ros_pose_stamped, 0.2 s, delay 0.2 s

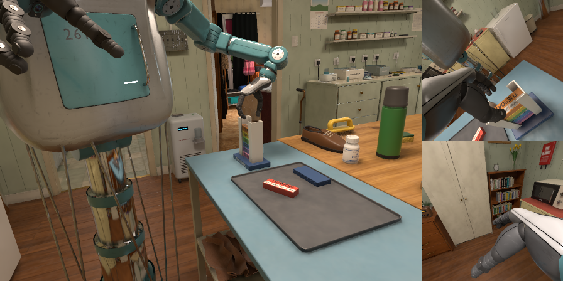R 411 -147 431, 64 29 -71, 42 -91 0, 96, tips 15 -12 123, 21 106 124, 4 106 125. L 92 526 196, -1 -2 -100, 41 91 -2, 46, tips 15 -16 124, 21 -77 125, 4 -77 125. Base. Camera 720 -245 416, -71 64 -30, 68 73 -7
right_pose: {position: {x: 0.4115, y: -0.1471, z: 0.4305}, orientation: {x: -0.904, y: -0.198, z: -0.369, w: 0.081}}
right_gripper: {position: 0.0960}
right_thumb: {thumb_x: 0.0150, thumb_y: -0.0120, thumb_z: 0.1231}
right_index: {index_x: 0.0212, index_y: 0.1056, index_z: 0.1243}
right_middle: {middle_x: 0.0040, middle_y: 0.1063, middle_z: 0.1253}
left_pose: {position: {x: 0.0925, y: 0.5264, z: 0.1963}, orientation: {x: -0.211, y: -0.977, z: 0.012, w: 0.003}}
left_gripper: {position: 0.0458}
left_thumb: {thumb_x: 0.0154, thumb_y: -0.0165, thumb_z: 0.1244}
left_index: {index_x: 0.0211, index_y: -0.0773, index_z: 0.1253}
left_middle: {middle_x: 0.0041, middle_y: -0.0773, middle_z: 0.1250}
base: {forward: 0.0000, left: 0.0000, turn_left: 0.000}

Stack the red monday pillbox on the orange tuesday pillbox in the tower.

right_pose: {position: {x: 0.4120, y: -0.1469, z: 0.4307}, orientation: {x: -0.905, y: -0.198, z: -0.369, w: 0.081}}
left_pose: {position: {x: 0.1636, y: 0.4828, z: 0.1955}, orientation: {x: -0.140, y: -0.990, z: 0.015, w: 0.004}}
left_gripper: {position: 0.0461}
left_thumb: {thumb_x: 0.0155, thumb_y: -0.0165, thumb_z: 0.1245}
left_index: {index_x: 0.0211, index_y: -0.0775, index_z: 0.1253}
left_middle: {middle_x: 0.0041, middle_y: -0.0776, middle_z: 0.1249}
base: {forward: 0.0000, left: -0.0001, turn_left: 0.000}
